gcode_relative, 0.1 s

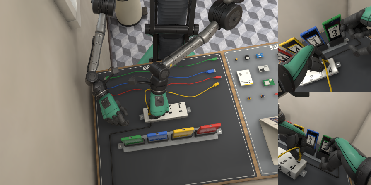R 558 -155 109, 29 56 -78, 81 28 51, 16, tips 17 25 107, 17 68 107, 7 43 74, -10 40 66, -22 39 59. L 517 -67 70, 6 -25 -97, -96 -28 2, 0, tips 15 -37 125, 16 -56 126, 6 -45 63, -10 -43 56, -22 -42 51. Base. Camera 771 2 1021, -34 -13 -93, -10 99 -10

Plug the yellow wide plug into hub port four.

T2 G91 G1 X-0.7 Y0.1 Z-1.3 A0.1 B0.1 C1.0 S0.0
